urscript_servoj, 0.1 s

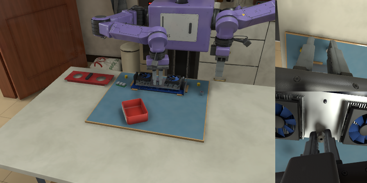R joints 96 26 89 99 -49 -111 -88, 469 -37 53, 0 0 -100, -29 96 0, 15. L joints 133 56 58 117 -36 -103 -5, 439 223 115, 0 0 -100, 100 0 0, 27. Torso joints 633. Base. Camera 1385 177 610, -79 -27 -54, -29 95 -5
servoj([1.6717, 0.4560, 1.5498, 1.7262, -0.8513, -1.9287, -1.5368]) # right
rq_move(215) # right
servoj([2.3147, 0.9823, 1.0204, 2.0339, -0.6236, -1.7931, -0.0886]) # left
rq_move(182) # left
set_torso([0.633])
set_base([0.000, 0.000, 0.0000])

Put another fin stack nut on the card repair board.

servoj([1.5636, 0.4519, 1.6742, 1.7299, -0.8662, -2.0626, -2.1205]) # right
rq_move(255) # right
servoj([2.3134, 0.9835, 1.0198, 2.0356, -0.6262, -1.7914, -0.0887]) # left
set_base([0.000, 0.000, -0.0005])
